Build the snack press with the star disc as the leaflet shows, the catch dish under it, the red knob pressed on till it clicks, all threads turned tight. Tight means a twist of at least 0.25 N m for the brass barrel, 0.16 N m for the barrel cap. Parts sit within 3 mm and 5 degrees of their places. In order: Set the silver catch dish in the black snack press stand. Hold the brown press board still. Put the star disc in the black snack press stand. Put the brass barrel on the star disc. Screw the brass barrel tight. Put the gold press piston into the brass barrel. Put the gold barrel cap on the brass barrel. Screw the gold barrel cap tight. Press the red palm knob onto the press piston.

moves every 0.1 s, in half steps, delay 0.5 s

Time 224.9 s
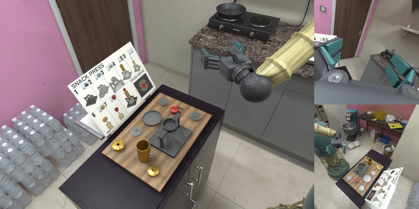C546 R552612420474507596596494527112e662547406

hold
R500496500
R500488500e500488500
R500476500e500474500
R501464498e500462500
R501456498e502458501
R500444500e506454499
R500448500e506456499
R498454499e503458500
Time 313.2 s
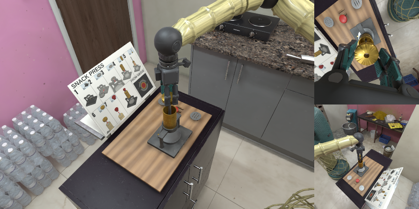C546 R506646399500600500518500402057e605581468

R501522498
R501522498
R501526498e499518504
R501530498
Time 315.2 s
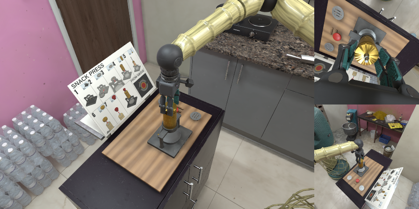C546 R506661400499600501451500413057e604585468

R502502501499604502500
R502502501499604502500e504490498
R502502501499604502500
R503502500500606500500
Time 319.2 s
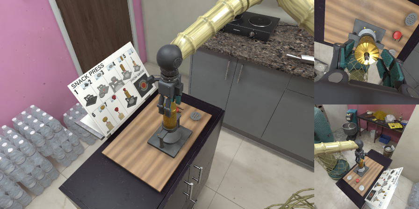C546 R506661400499600500545501589069e604571464

R500500500502396501500
R501500498500396500500e500522507
R501498498500396500500
R500500500500396500500
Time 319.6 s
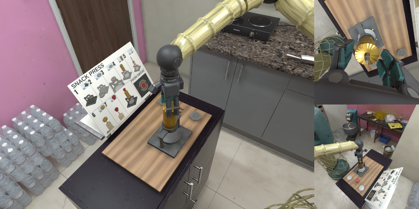C546 R507661400499600500469500595069e604576466

R498500499500396500500
R500500497500396500500
R500498497502396501500e499518504
R501500498502396501500
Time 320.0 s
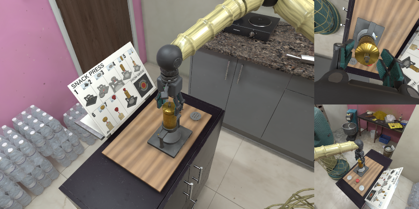C546 R506661400499600500411499546069e604580467

R501500498500396500500
R501498498500396500500
R501500498500404500477
R500500500500440500500
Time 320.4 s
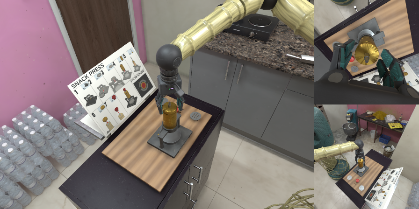C546 R506661400500600499405499470069e604583468

hold
hold
R501498498500508500500
R501498498500542500500
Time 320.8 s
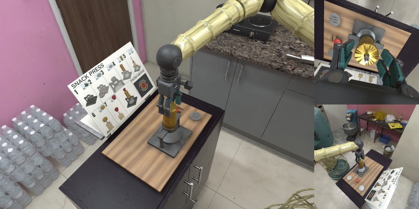C546 R506661400499600500453499412069e604586469

R501498498500582500500e500492497
R501500498500600500500
R501500498501604498500
R501500498501604498500e498490496
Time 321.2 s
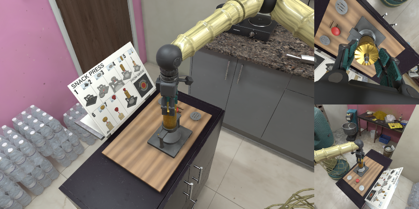C546 R506661400500600500478499402056e604587469

R501500498500604500500
R501500498500604500500
R503500500500604500500
R503500500500604500500
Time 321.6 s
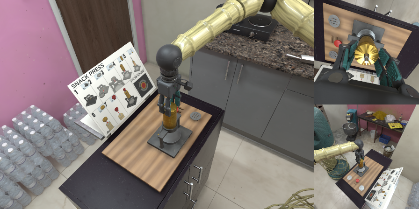C546 R506661400499600500434499425056e604585468

R503500500500604500500
R503500500498604499500e498490496
R503500500500604497500
R503500500500604497500
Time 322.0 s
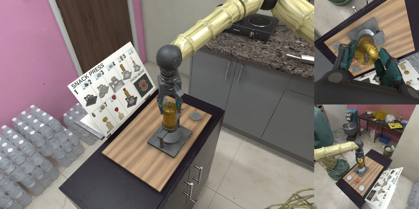C546 R506661400499600500400499493055e604582468

R504500498498604499500
R504500498498604499500
R504500498498604499500e497488493
R504500498500604497500
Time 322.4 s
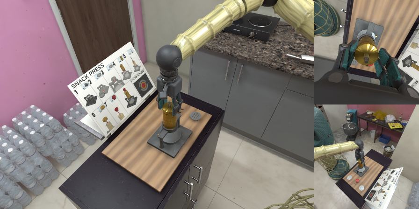C546 R506661400499600500424499565055e604579466

R504500498498604499500
R504500498498604499500
R502500497498604499500
R502500497498606499500
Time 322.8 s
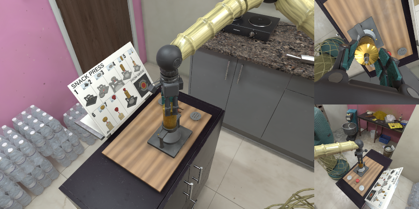C546 R506662400499600500492500600055e604574465

R502500497498606499500e500480490
R502500497500604500500
R502498497500604500500
R502498497500602500500
